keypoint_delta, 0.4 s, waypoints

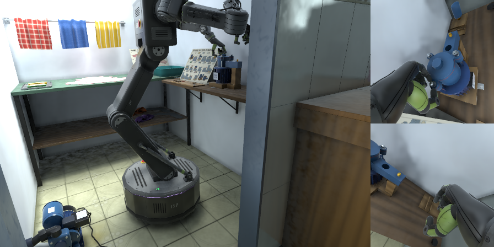R 322 -9 1332, 0 100 0, 87 0 50, 23, tips 17 21 106, 17 73 107, 6 44 74, -10 40 66, -21 39 60. L 241 64 1676, 0 100 0, -95 0 33, 9, tips 18 -30 106, 17 -65 108, 7 -43 74, -10 -40 66, -21 -39 59. Base. Camera 1027, -1 32 95, 100 3 0

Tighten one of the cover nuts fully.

R500500500496500497504500502t500500500i500501500m500500500r500500500l500500500 L500468483495499498505499504t500501500i500499500m500500500r500501499l500500500 B500500500
